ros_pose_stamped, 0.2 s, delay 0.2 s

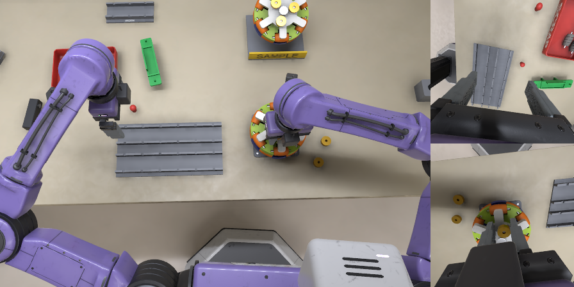R 422 -11 98, 0 0 -100, -16 99 0, 32. L 437 362 177, 0 0 -100, 100 8 0, 94. Base. Camera 142 132 963, 29 1 -96, 5 -100 0
right_pose: {position: {x: 0.4218, y: -0.0114, z: 0.0976}, orientation: {x: -0.080, y: 0.997, z: 0.000, w: 0.000}}
right_gripper: {position: 0.0315}
left_pose: {position: {x: 0.4375, y: 0.3615, z: 0.1773}, orientation: {x: -0.680, y: -0.734, z: 0.001, w: 0.000}}
left_gripper: {position: 0.0940}
base: {forward: 0.0000, left: 0.0000, turn_left: 0.000}

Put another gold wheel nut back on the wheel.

right_pose: {position: {x: 0.4236, y: -0.0144, z: 0.0969}, orientation: {x: -0.269, y: 0.963, z: 0.001, w: 0.000}}
right_gripper: {position: 0.0205}
left_pose: {position: {x: 0.4373, y: 0.3614, z: 0.1773}, orientation: {x: -0.680, y: -0.734, z: 0.002, w: 0.001}}
base: {forward: 0.0001, left: 0.0000, turn_left: 0.000}
